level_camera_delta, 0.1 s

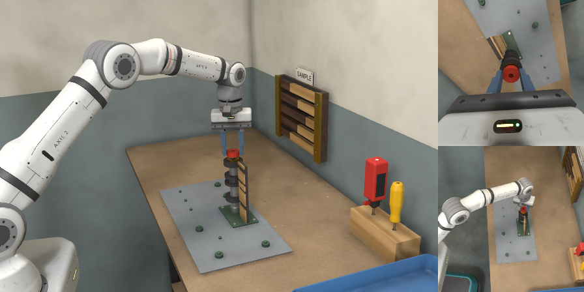R 14 494 1264, 0 100 0, -100 0 5, 37. Base. Camera 1520, -2 35 94, 100 5 0

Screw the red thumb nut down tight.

R500500501500559500463 B500500500
